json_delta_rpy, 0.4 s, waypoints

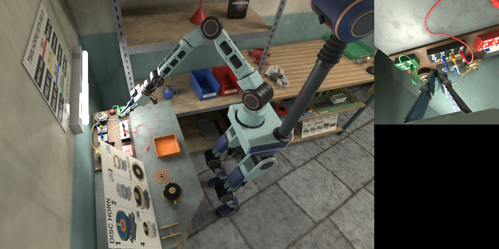R 657 -223 120, 69 5 -72, -7 100 0, 11. Base. Camera 532 658 1017, -17 -63 -76, -98 22 4

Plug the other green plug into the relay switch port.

{"arm": {"position": {"x": 2.9, "y": 1.5, "z": -29.4}, "rotation": {"roll": 0.0, "pitch": -2.0, "yaw": -0.1}, "grip": 0.00}, "base": {"forward": -0.1, "left": 0.3, "turn_left": 0.0}}
